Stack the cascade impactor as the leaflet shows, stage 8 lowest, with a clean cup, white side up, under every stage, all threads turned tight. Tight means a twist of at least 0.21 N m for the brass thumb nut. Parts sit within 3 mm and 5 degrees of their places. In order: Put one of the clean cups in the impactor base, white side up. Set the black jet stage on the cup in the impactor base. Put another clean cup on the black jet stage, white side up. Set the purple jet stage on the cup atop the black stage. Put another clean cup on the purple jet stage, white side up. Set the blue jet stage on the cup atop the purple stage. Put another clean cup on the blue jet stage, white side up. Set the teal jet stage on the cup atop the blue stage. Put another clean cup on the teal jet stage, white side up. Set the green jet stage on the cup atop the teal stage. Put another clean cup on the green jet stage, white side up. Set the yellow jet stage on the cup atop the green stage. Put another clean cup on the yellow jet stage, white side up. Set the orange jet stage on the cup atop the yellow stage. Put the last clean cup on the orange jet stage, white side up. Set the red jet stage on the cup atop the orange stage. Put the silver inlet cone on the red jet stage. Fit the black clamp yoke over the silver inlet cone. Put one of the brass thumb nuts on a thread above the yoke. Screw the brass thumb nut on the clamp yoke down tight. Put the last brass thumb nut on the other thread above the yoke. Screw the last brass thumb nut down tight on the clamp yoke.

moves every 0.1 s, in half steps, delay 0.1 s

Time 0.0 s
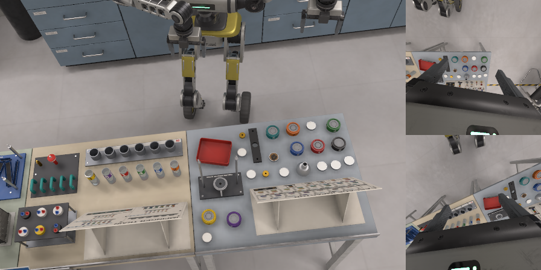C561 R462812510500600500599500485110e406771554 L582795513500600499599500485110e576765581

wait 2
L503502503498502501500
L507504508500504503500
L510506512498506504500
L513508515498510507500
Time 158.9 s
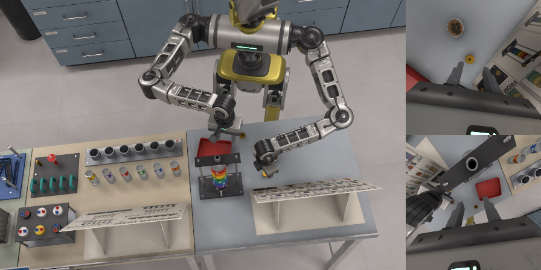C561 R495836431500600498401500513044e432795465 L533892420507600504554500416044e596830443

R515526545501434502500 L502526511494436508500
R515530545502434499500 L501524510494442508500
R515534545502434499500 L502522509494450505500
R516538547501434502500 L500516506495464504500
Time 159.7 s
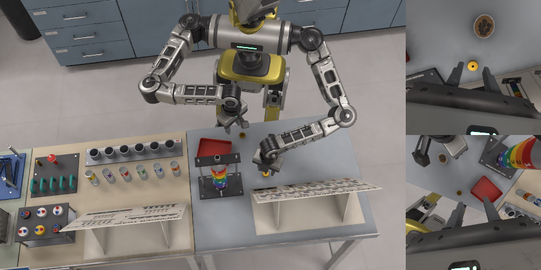C561 R502852450501600498435499424044e431804466 L533899423499600500590501456044e601837448

R518552543502434499500
R518556540502432499500
R517558538500432500500
R516562534500434500500
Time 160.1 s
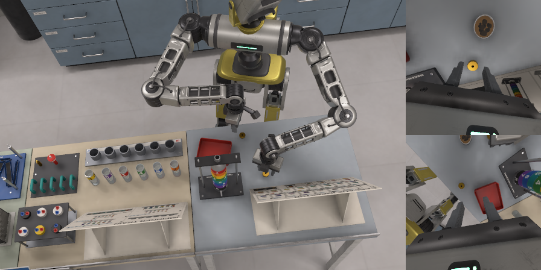C561 R505864459502600499480500402044e433810466 L533899423500600500590500456044e601837448

R516564531500434500500
R513568528500434500500
R514572525500434500500
R513576518500434500500
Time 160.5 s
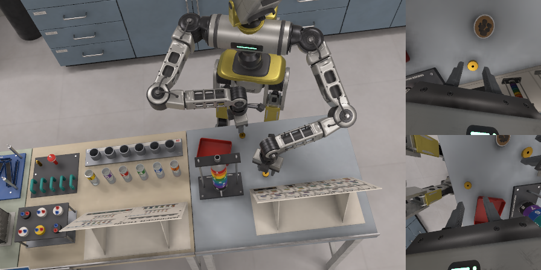C561 R508879465501600500529500404044e436817465 L533899423500600500590500456044e601837448

R512578514500434503500
R509574511500440503500
R508564506498450501500
R505548503500464500500
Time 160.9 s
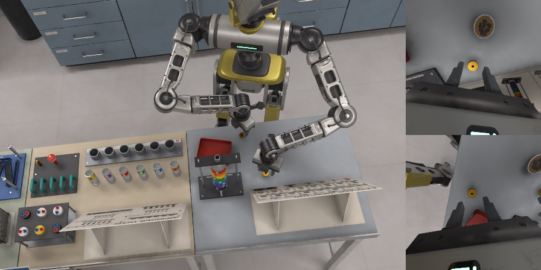C561 R511894468500600500567500426044e441823465 L533899423500600500590500456044e601837448

R503534500500476500500
R502518499500486500500
hold
hold
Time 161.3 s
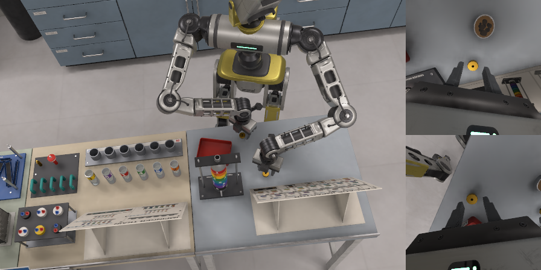C561 R511899468499600500576501435044e442824465 L533899423499600500590500456044e601837448

hold
L499508498e496496495
L497516497499500498500
L497520497
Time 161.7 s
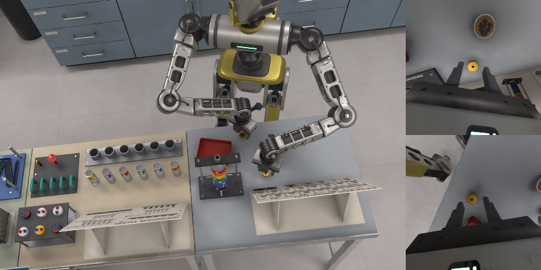C561 R511899468499600500576500435044e442824465 L533900423500600500590500456044e600836448

L499524498
L500522500
L500514500500500500460
L500508500500500500460
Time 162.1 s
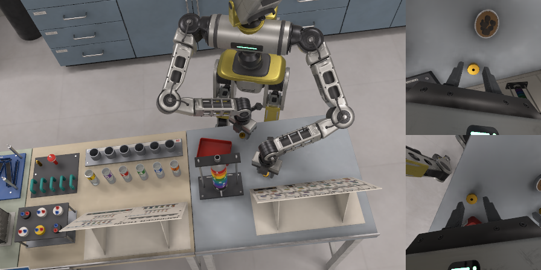C561 R511899468499600500576500434044e442824465 L533904422500600500590500456036e599838449

L500502500500500500464
L500502500
L500500500
L500490500500498500500
L500476497500496500500
L501454492500488500500
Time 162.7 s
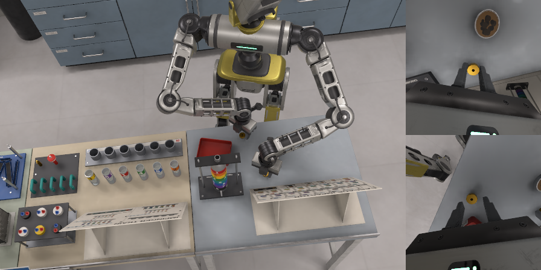C561 R511899468499600500576500434044e442824465 L533903422500600500590500457026e599837448

L501438489500478500500
L499428480500460500500
L498428473500446500500
L494430471500442500500
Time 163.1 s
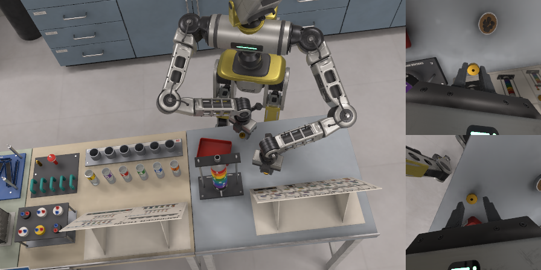C561 R511899468499600500576500434044e442824465 L533890419500600499598500478026e599833446

L492436472500440500500
L491436474500440500500e483478483
L489436475500440500500e479476481
L483432477500440500500e474476482
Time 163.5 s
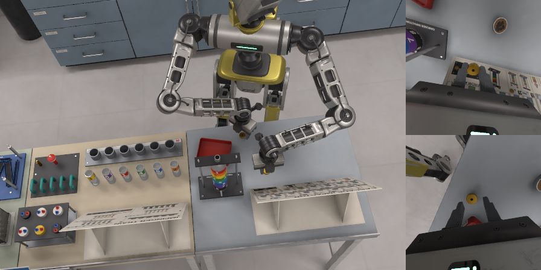C561 R511899468499600500576500434044e442824465 L531876413500600500597500523026e596829442

L483430480500438500500e475466480
L480430483500438500500e481446474
L478430487500440500500e482432473
L474428491500440500500e480430477
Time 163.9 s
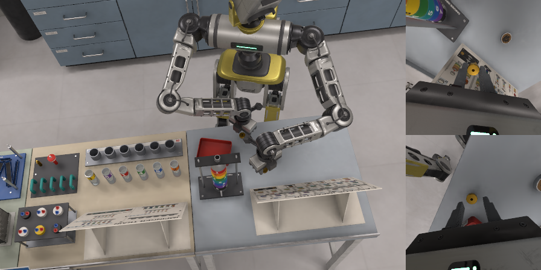C561 R511899468499600500576500435044e442824465 L527861409500600500577500563026e591819437

L469426495500440500500e476430481
L460426503500440500500e470422484
L452426509500440500500e463422487
Re500500500 L449430515500444500500e457436492
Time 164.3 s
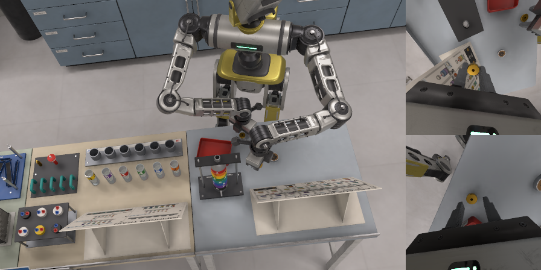C561 R511899468499600500576500434044e442824465 L520845409500600500543500591026e584803434

L451440516500454500500e458446497
L461458513500466500500e469454500
L472472511498478501500e477466501
L487486506
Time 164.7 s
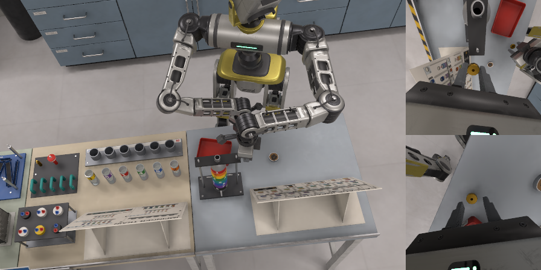C561 R511899468499600500576500435044e442824465 L510834411500600500513500599026e577793433

R500498500 L496494501500496500500
hold
hold
L491500502
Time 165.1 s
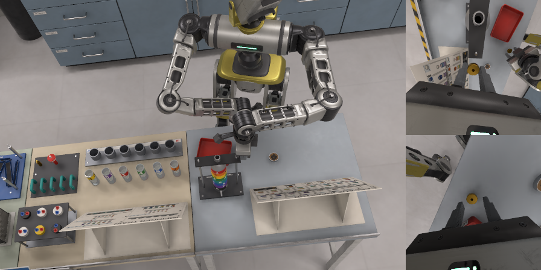C561 R511899468500600500576500434044e442824465 L509832412500600500509500600026e576792433

L481500503500502500500
L476502502
L476502502
L481504503
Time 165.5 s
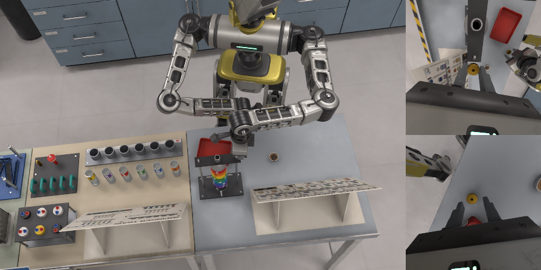C561 R511899468499600500576500434044e442824465 L505833412500600500510500599026e572792433

L486506502
L493508501
L497510500
L500510500
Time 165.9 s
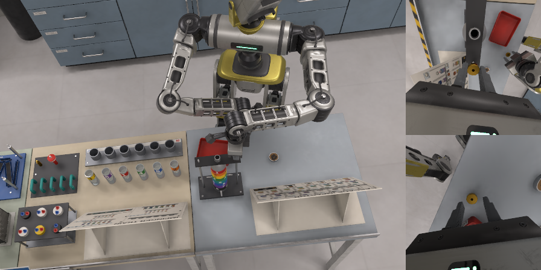C561 R511899468499600500576500434044e442824465 L503834413500600500510500599026e570793433

L500508500
L500508500
L500508500
L500506500
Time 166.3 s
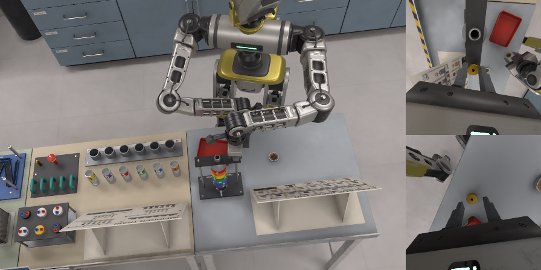C561 R511899468499600500576500434044e442824465 L503836413500600500510500599026e570794433

hold
hold
hold
L500502500
L500506500
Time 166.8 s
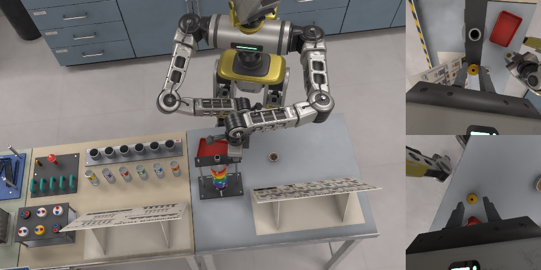C561 R511899468499600500576500434044e442824465 L503837413500600500510500599026e570794433

L500508500
L501508502500508500500
L501508502500546500500
L501508502500588500500
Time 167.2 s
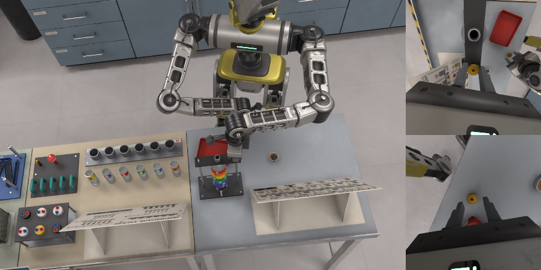C561 R511899468500600500576500434044e442824465 L502837413500600500524500597026e571795433

L503508500500608500500e502502499
L502508499500612500500e506500500
L502508499500612500500e503502500
L502508499502612499500e497504500
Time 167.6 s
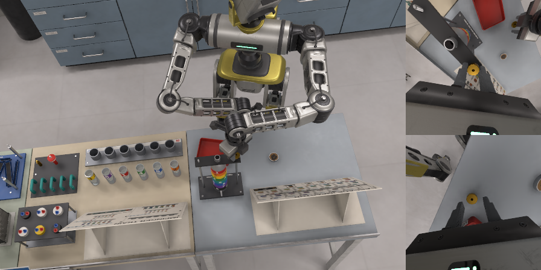C561 R511899468499600500576500435044e442824465 L502837413500600500586500551026e571795433

L502508499502612499500e500504500
L502508499500612500500e499504498
L502508499500614500500e499504498
L502508499500614500500e503504500
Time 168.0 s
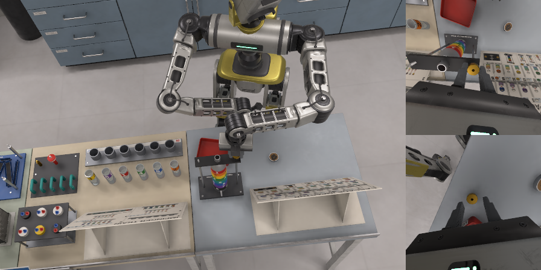C561 R511899468500600500576500434044e442824465 L503837413500600500596500471026e571795433

L500508500500612500500e503504500
L500508500502612499500e497504500
L499508498502612499500e494504500
L499508498500612500500e500504500
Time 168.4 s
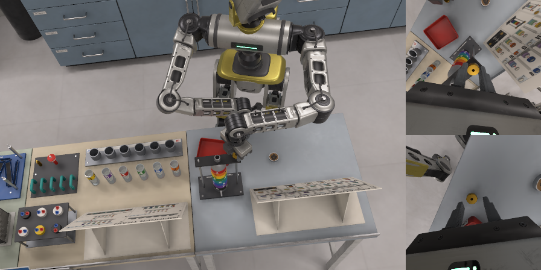C561 R511899468499600500576500434044e442824465 L503837413500600500544500410026e571795433

L500508500500612500500e503504500
L500508500500614500500e503504500
L500508500500614500500e496504498
L498508501500612500500e496502498
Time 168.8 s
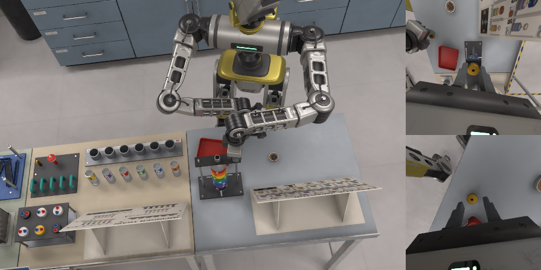C561 R511899468499600500576500434044e442824465 L503837413500600500464500407026e571795433

L498508501500612500500e500504500
L498508501500614500500e500504500
L498506501500614500500e500502500
L498506501500612500500
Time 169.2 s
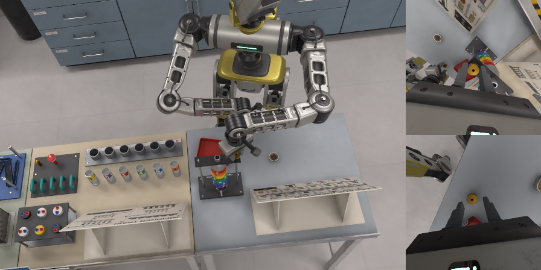C561 R511899468499600500576500435044e442824465 L503837413500600500407500463026e571795433

L498506501500612500500
L500506503500614500500
L500506503500614500500
L501506502502612499500e500496500
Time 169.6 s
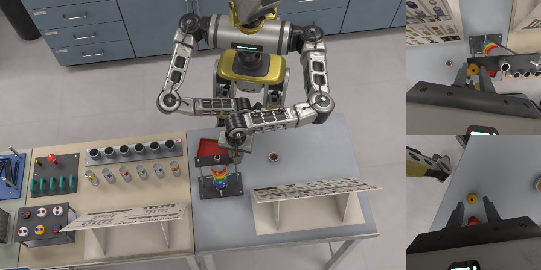C561 R511899468499600500576500434044e442824465 L502837413500600499409500542026e571796433

L501506502502612499500
L501506502502606499512
L501506502502568499500
L501504502500526500500
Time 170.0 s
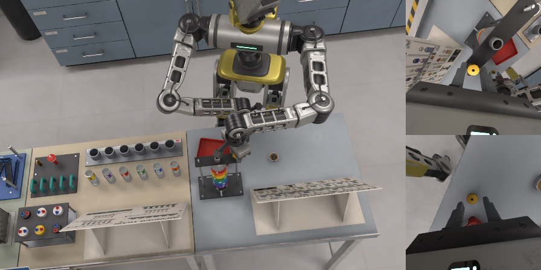C561 R511899468499600500576500434044e442824465 L503838413500600500457500590038e571796433

hold
L500500500500492500500
L499500498500454500500
L499500498500412500500
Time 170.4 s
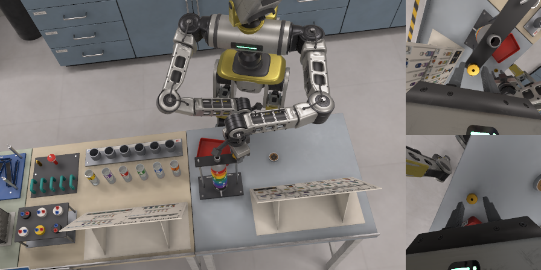C561 R511899468499600500576500434044e442824465 L503838413500600500447500585038e571796433

L500500500500392500500e500496500
L500500500500388500500
L500500500500388500500
L500500500500388500500
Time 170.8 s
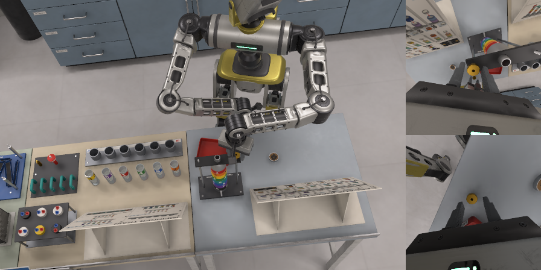C561 R511899468499600500576500434044e442824465 L503838413500600500402500520038e571796433

L500500500500388500500e500496500
L500500500500388500500
L500500500500388500500
L500500500500388500500
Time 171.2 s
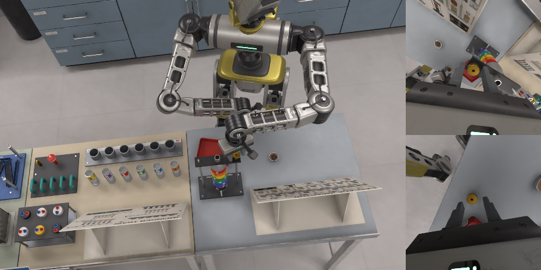C561 R511899468499600500576500435044e442824465 L503838413500600500419500441038e571796433

L500500500502388499500e497496500
L500500500502388499500
L500500500499388498500
L501502502499388498500
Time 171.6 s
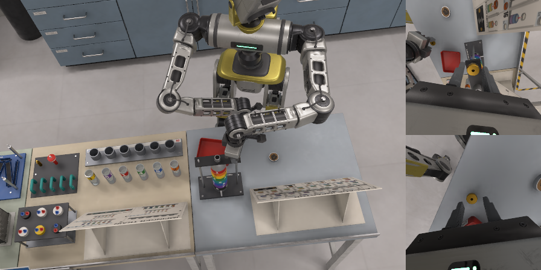C561 R511899468500600500576500434044e442824465 L503838413500600500489500401038e570796433

L500500500500388500500e500496500
L500500500500388500500
L500500500500388500500
R500500500 L500500500500388500500
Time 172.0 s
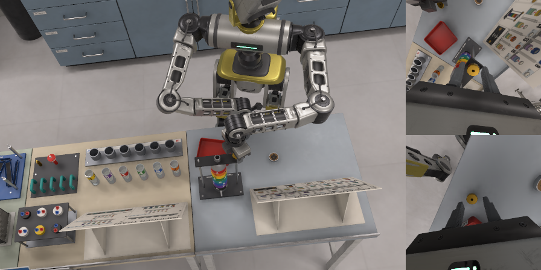C561 R511899468499600500576500435044e442824465 L503838413500600500566500425038e571796433

L500500500500388500500e500496500
L500500500500388500500
L500500500500388500500
L500500500500388500500
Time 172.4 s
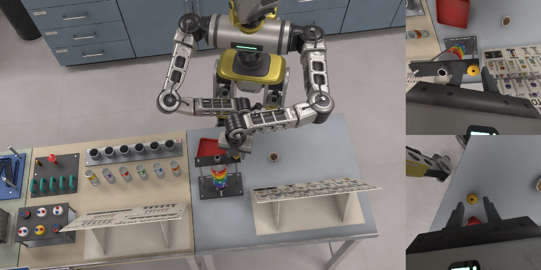C561 R511899468499600500576500434044e442824465 L503838413500600500600500498038e571796433

L500500500499388498500e497496500
L500500500499388498500
L500500500500388500500
L500502500500388500500e500498500
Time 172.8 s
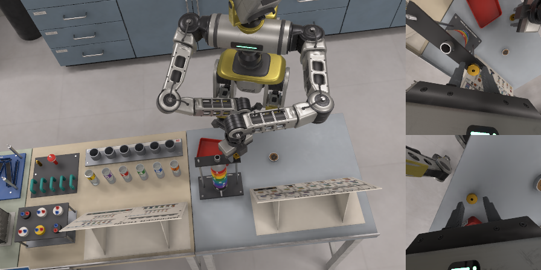C561 R511899468500600500576500434044e442824465 L503838413500600500569500572038e570796433

L500500500500386500500
L500498500498394501500
L500500500498434501500
L500502500500476500500
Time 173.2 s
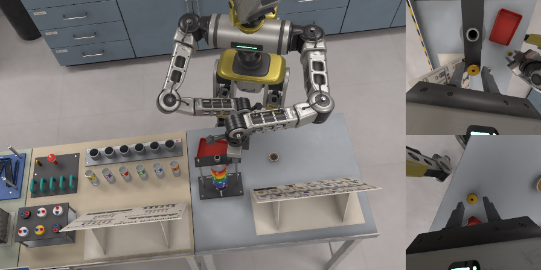C561 R511899468499600500576500434044e442824465 L503838413500600500507500600038e571795433

L500500500
L500500500500500500462
hold
hold
